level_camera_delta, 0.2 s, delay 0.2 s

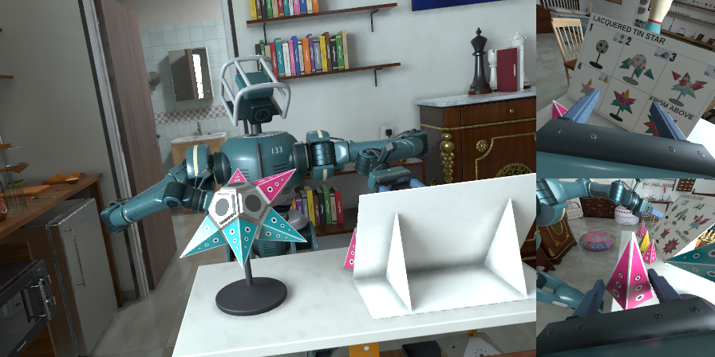R -107 346 1231, 94 35 3, 13 -26 -96, 74. L 338 327 1108, 36 33 -87, -92 0 -38, 88. Base. Camera 512, -2 21 98, 99 12 0

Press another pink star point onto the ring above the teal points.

R419449436494507460490 L570548551514442492500 B500500500
